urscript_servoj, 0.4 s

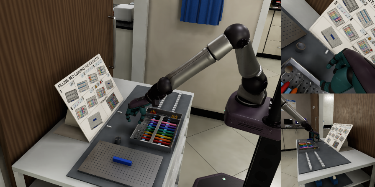R joints -62 42 -27 97 -15 7 44, 523 366 924, 8 2 -100, 95 30 8, 20, tips 15 22 124, 15 72 126, 6 43 74, -10 41 66, -22 39 60. Torso joints 687. Base. Camera 58 1297 1646, 38 -79 -48, -89 -45 5
servoj([-1.0908, 0.7370, -0.4774, 1.6927, -0.2579, 0.1248, 0.7723])
rq_move(201)
set_thumb([0.015, 0.022, 0.124])
set_index([0.015, 0.072, 0.126])
set_middle([0.006, 0.043, 0.074])
set_ring([-0.010, 0.041, 0.066])
set_little([-0.022, 0.039, 0.060])
set_torso([0.687])
set_base([0.000, 0.000, 0.0000])

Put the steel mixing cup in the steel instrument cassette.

servoj([-0.9730, 0.8894, -0.2542, 1.2997, -0.2269, 0.3832, 0.6608])
rq_move(200)
set_thumb([0.014, 0.022, 0.124])
set_little([-0.021, 0.039, 0.060])
set_base([0.000, 0.000, 0.0001])
